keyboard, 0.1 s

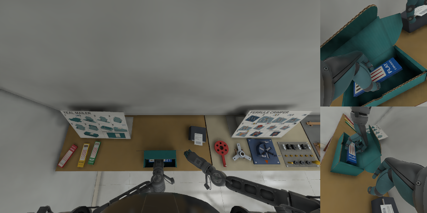R 198 817 -42, -7 94 32, -83 -24 51, 16, tips 15 25 124, 15 69 126, 6 43 74, -10 40 66. L 3 876 -73, 0 100 0, 2 0 -100, 25, tips 15 -18 124, 15 -73 125, 7 -44 63, -10 -42 56. Base. Head 0 69. Camera 1696, 0 93 36, 100 0 0

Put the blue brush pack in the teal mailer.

R> x1 L> d1 f12 x15
